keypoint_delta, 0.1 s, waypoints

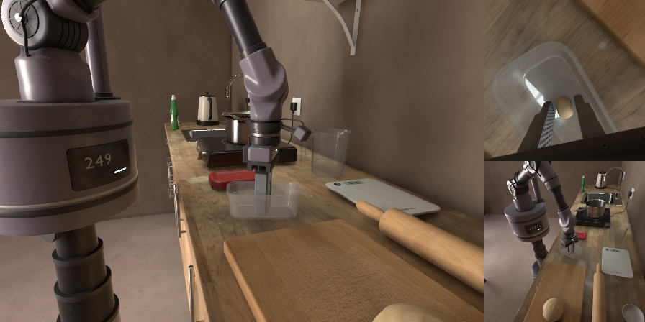R 51 253 546, 0 100 0, -28 0 -96, 31. Camera 1181, 0 26 96, 100 -1 0

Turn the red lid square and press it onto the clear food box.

R501460501498500498498500498
